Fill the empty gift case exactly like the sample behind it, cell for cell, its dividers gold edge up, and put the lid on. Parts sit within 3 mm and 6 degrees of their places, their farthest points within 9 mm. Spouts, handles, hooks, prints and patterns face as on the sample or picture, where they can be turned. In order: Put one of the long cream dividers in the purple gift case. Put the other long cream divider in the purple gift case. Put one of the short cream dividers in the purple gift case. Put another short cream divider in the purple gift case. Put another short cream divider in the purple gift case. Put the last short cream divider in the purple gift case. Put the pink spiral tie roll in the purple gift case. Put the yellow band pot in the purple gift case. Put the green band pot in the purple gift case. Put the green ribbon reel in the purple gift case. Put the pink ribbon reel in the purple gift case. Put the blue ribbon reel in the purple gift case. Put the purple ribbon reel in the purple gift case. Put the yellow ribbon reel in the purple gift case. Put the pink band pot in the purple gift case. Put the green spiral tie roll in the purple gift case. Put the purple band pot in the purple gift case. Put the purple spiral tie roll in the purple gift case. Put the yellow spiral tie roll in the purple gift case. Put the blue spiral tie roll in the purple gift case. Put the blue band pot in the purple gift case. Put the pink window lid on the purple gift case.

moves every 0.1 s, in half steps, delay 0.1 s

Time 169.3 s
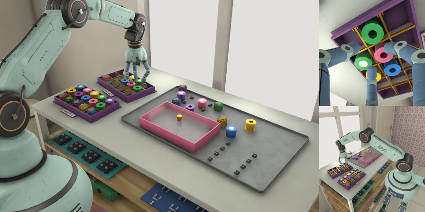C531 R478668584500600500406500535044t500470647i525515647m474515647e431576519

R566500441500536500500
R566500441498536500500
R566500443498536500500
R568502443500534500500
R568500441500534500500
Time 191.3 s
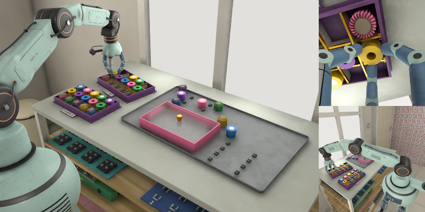C531 R448674616501600501508499600032t500475646i522511646m480512647e413591539

hold
hold
R502502498
hold
R500500498
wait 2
Rt500502499i498499499m501498499
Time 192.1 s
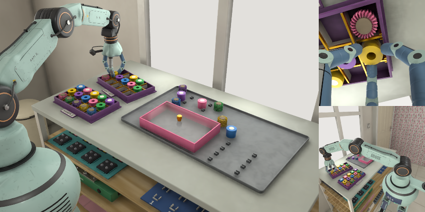C531 R448674616501600501508499600032t500475646i522511646m480512647e413591539

Rt500501500i499500500m500499500
Rt500499500i501501500m499501500
Rt500497500i503502500m497502500
Rt500495500i504502500m496502500
Rt500497500m495503500
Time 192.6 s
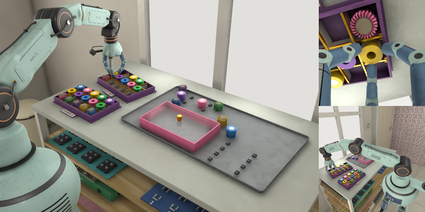C531 R448674616501600501508499600038t500472646i524513647m478513647e413591539

Ri502501500
Ri501501500
R500498500
R500490500
R502482498
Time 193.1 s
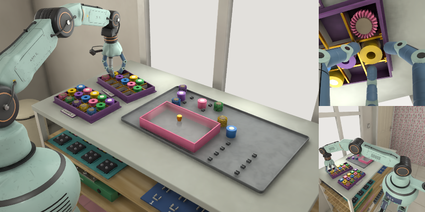C531 R448673616501600501508499600044t500470646i526514647m474515647e413591539

R512476492
R526476483
R550484470
R569492458
R583496451
